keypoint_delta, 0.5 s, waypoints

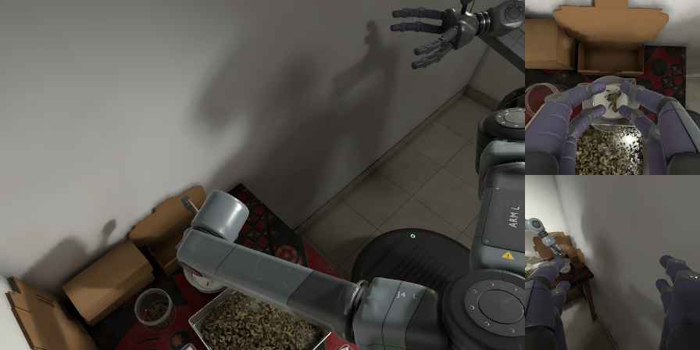R 394 601 926, -98 15 -11, -11 -1 99, 151, tips 22 -87 176, 22 87 176, -22 87 176, -22 -87 176. L -141 819 415, -25 93 27, 74 0 67, 22, tips 22 21 176, 22 -20 176, -22 -20 176, -22 20 176. Camera 965, 0 80 61, 100 0 0

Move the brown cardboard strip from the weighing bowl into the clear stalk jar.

R500500500 L502542501485499489515500516t500492499i500510499m500509499r500491499
